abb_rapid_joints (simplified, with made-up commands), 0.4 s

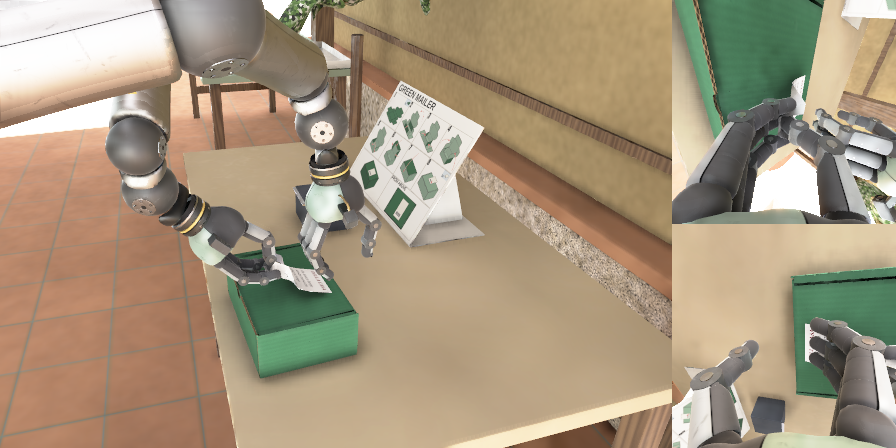R joints 105 8 -122 77 -61 12 -18, 641 -58 152, 17 -1 -99, -98 3 -17, 59, tips 0 -39 145, 23 38 146, 0 38 147, -23 38 146. L joints 103 -6 -124 113 -74 -41 31, 521 -19 135, 70 -2 -71, 71 -2 70, 0, tips 0 4 144, 23 4 143, 0 -8 148, -23 4 143. Torso joints 750. Base. Camera 318 -784 631, 34 81 -47, 92 -38 1
T_ROB_R: MoveAbsJ [105.0,8.2,-121.9,76.6,-61.0,11.5,-18.4], v10, fine, tool0;
T_ROB_R: g_MoveTo 59.4;
T_ROB_R: Set_thumb [0.0,-39.3,145.1];
T_ROB_R: Set_index [23.0,37.8,146.4];
T_ROB_R: Set_middle [0.0,37.8,146.5];
T_ROB_R: Set_ring [-23.0,38.0,146.3];
T_ROB_L: MoveAbsJ [103.0,-5.7,-123.9,113.0,-74.0,-41.4,31.2], v10, fine, tool0;
T_ROB_L: g_MoveTo 0.0;
T_ROB_L: Set_thumb [0.0,4.0,144.1];
T_ROB_L: Set_index [23.0,3.7,143.5];
T_ROB_L: Set_middle [0.0,-8.2,147.8];
T_ROB_L: Set_ring [-23.0,4.1,143.4];
Set_torso [750.1];
Set_base [0.0,0.0,0.0];

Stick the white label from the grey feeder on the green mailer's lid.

T_ROB_R: MoveAbsJ [102.5,4.0,-121.1,75.0,-60.7,9.2,-15.9], v150, fine, tool0;
T_ROB_R: g_MoveTo 60.2;
T_ROB_R: Set_thumb [0.0,-39.8,145.2];
T_ROB_R: Set_index [23.0,38.2,146.5];
T_ROB_R: Set_middle [0.0,38.2,146.5];
T_ROB_R: Set_ring [-23.0,38.3,146.4];
T_ROB_L: MoveAbsJ [100.6,-7.3,-125.5,112.6,-74.8,-43.4,33.5], v60, fine, tool0;
T_ROB_L: Set_thumb [0.0,-3.5,140.2];
T_ROB_L: Set_index [23.0,3.1,143.4];
T_ROB_L: Set_middle [0.0,11.7,137.8];
T_ROB_L: Set_ring [-23.0,4.4,143.4];
Set_base [0.1,0.0,0.0];
